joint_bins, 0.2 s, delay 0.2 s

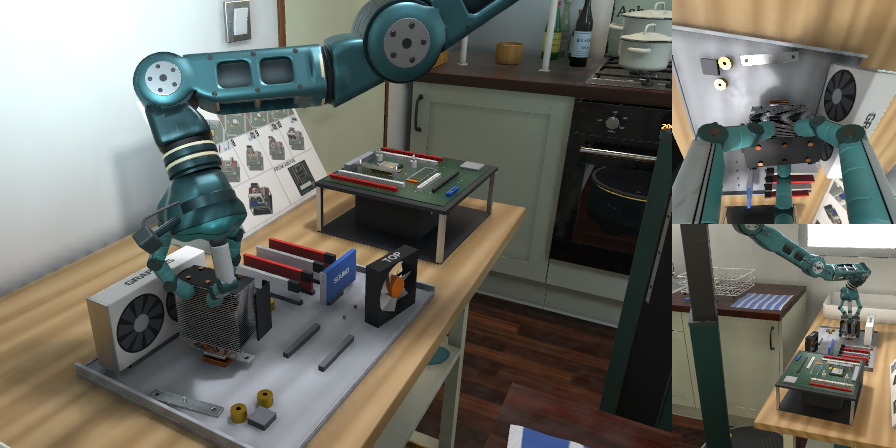R joints -10 50 37 30 -102 67, 587 131 120, 6 -10 -99, 58 -80 12, 41, tips 0 -21 147, 19 11 148, -37 22 153. Torso joints 764. Base. Camera 431 759 488, 0 -91 -41, -100 0 0

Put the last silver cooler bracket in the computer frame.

128 128 128 128 128 128 40 128 107 137 152 142 143 104 142 145 128 128 128 128
